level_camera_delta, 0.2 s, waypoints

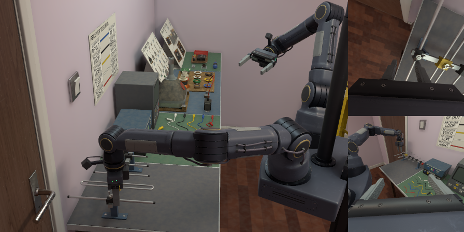R 355 600 1699, -69 28 -66, -71 -7 70, 110. L -187 829 1056, -1 100 0, -15 -1 99, 44. Base. Camera 958, 0 45 89, 100 -1 0

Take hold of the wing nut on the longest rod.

R500500500 L490501487500500499500 B500500500
